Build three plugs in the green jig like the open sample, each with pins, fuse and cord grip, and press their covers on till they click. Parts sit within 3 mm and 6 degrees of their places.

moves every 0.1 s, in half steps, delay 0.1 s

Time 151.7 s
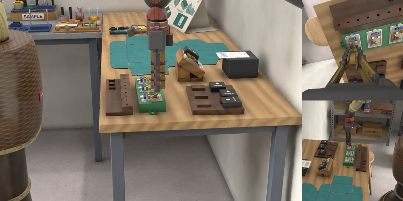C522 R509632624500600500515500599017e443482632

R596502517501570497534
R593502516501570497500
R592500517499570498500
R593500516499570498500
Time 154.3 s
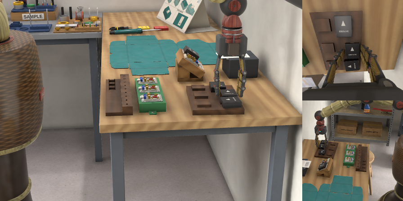C522 R564640634500600500600500504058e472520637

hold
hold
R497498499499500498460
R497498499499500498460
R497498499500500500490
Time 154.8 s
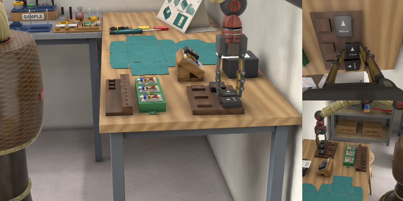C522 R564640634500600500600500504049e472520637

R497498499500500500490
R497498499500500500490
hold
hold
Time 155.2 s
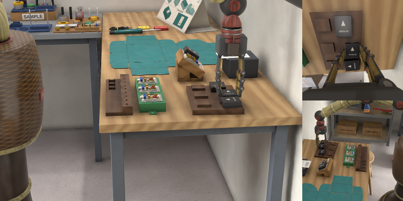C522 R564640634500600500600500504049e472520637

hold
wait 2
R497478499
R494458502502496499500
R480444511502480499500
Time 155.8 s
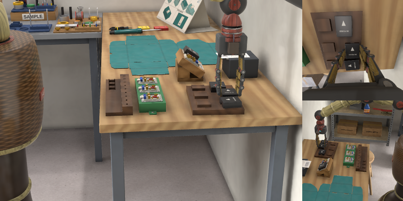C522 R564638634500600500600500504049e471519637

R460450519500462500500
R436468535498446501500
R417484548498438501500
R408494553500434500500
